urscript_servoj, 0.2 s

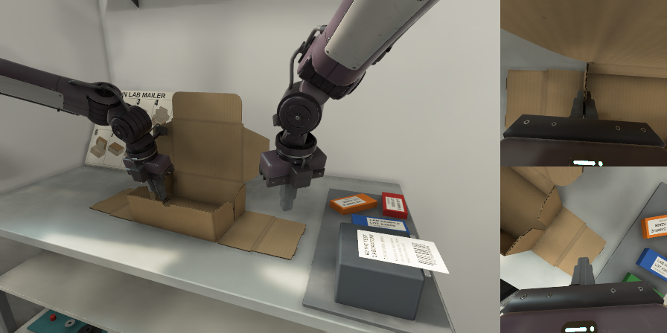R joints 31 52 -59 88 -49 -26 55, 478 -249 867, 25 17 -95, 71 -70 6, 0. L joints 26 25 -59 76 -34 -55 92, 484 102 809, 31 2 -95, 6 -100 0, 2. Torso joints 896. Base. Camera -5 -414 1123, 84 43 -33, 46 -89 0
servoj([0.5447, 0.9094, -1.0317, 1.5377, -0.8487, -0.4461, 0.9588]) # right
rq_move(255) # right
servoj([0.4477, 0.4296, -1.0263, 1.3264, -0.5895, -0.9529, 1.5989]) # left
rq_move(250) # left
set_torso([0.896])
set_base([0.000, 0.000, 0.0000])

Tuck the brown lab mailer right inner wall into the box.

servoj([0.4682, 0.9049, -0.9864, 1.5374, -0.7515, -0.5420, 1.1549]) # right
servoj([0.4496, 0.4094, -1.0132, 1.2792, -0.6172, -0.9335, 1.5927]) # left
rq_move(255) # left
set_base([0.000, 0.000, -0.0005])
